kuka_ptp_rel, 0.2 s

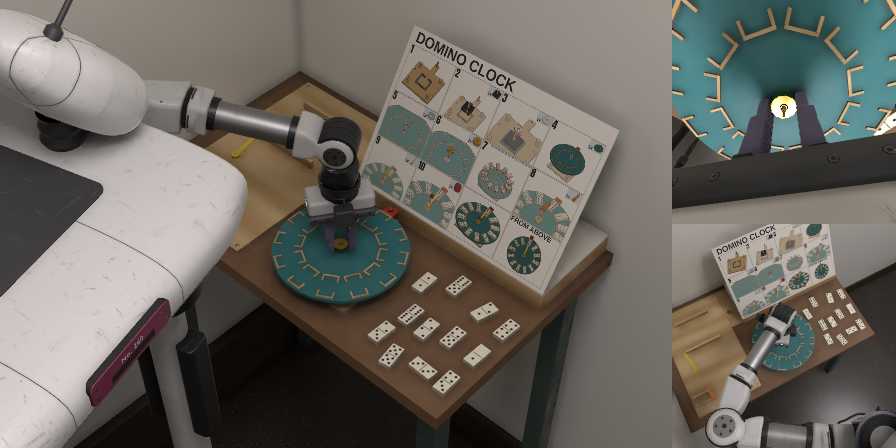R joints -47 94 98 120 91 81 68, 649 -87 46, 0 0 -100, 64 -77 0, 25. Torso joints 635. Base. Camera -527 -735 1422, 62 35 -70, 47 -88 -2

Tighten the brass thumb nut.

PTP_REL {A1 0.05, A2 0.41, A3 0.26, A4 0.03, A5 -0.23, A6 -0.41, A7 25.34}
GRIP(0.2)
